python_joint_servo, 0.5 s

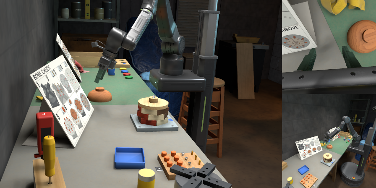R joints -50 48 81 -28 46 -91, 538 358 147, 34 -12 -93, -35 -94 0, 60. Torso joints 475. Base. Camera 659 1884 527, -21 -94 -28, -98 20 5
arm.servo_j([-0.868, 0.838, 1.421, -0.488, 0.808, -1.591])
arm.gripper.move(0.060)
torso.move(0.475)
base.move(0.000, 0.000, 0.000)

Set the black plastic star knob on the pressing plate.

arm.servo_j([-0.639, 0.916, 1.348, -0.589, 0.822, -1.496])
